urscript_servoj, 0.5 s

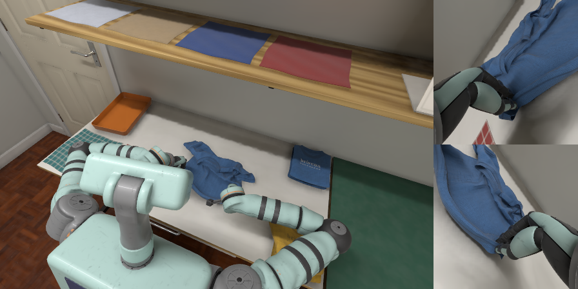R joints 84 63 -71 139 77 -102 119, 443 -111 846, 0 0 -100, 98 18 0, 0, tips 12 31 105, 18 42 105, 4 42 105. L joints 67 62 -52 132 76 -99 97, 483 132 845, 0 0 -100, -97 25 0, 0, tips 12 -30 105, 18 -42 105, 3 -41 106. Torso joints 147. Base. Camera 7 -189 1641, 64 22 -74, 38 -92 5
servoj([1.4588, 1.0963, -1.2321, 2.4330, 1.3439, -1.7748, 2.0801]) # right
rq_move(255) # right
set_thumb([0.012, 0.031, 0.105]) # right
set_index([0.018, 0.042, 0.105]) # right
set_middle([0.004, 0.042, 0.105]) # right
servoj([1.1777, 1.0769, -0.9022, 2.3041, 1.3301, -1.7317, 1.6918]) # left
rq_move(255) # left
set_thumb([0.012, -0.030, 0.105]) # left
set_index([0.018, -0.042, 0.105]) # left
set_middle([0.003, -0.041, 0.106]) # left
set_torso([0.147])
set_base([0.000, 0.000, 0.0000])

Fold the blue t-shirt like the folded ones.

servoj([1.5372, 1.1353, -1.1553, 2.3800, 1.4251, -1.7226, 1.9563]) # right
set_thumb([0.019, 0.070, 0.080]) # right
set_index([0.015, 0.015, 0.088]) # right
set_middle([0.004, 0.028, 0.096]) # right
servoj([1.2786, 1.1138, -0.8599, 2.2923, 1.4427, -1.7850, 1.7421]) # left
set_thumb([0.018, -0.071, 0.080]) # left
set_index([0.014, -0.016, 0.089]) # left
set_middle([0.005, -0.027, 0.097]) # left
set_base([0.000, 0.000, -0.0002])
